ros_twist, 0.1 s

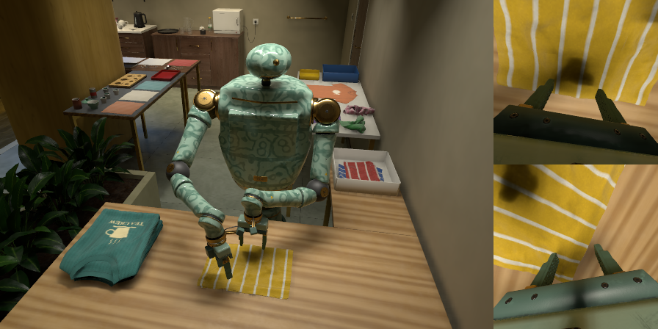R 518 -75 867, 11 20 -97, 78 59 21, 68. L 362 1 852, 5 0 -100, -6 -100 -1, 79. Base. Camera 1331 146 1801, -85 -15 -51, -17 99 0

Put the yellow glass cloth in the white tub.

right_twist: {linear: {x: 0.004, y: 0.042, z: -0.007}, angular: {x: -0.22, y: -0.07, z: 0.66}}
right_gripper: {position: 0.071}
left_twist: {linear: {x: -0.008, y: -0.030, z: -0.005}, angular: {x: 0.01, y: 0.02, z: 0.20}}
left_gripper: {position: 0.079}
cmd_vel: {linear: {x: 0.000, y: 0.000}, angular: {z: 0.00}}
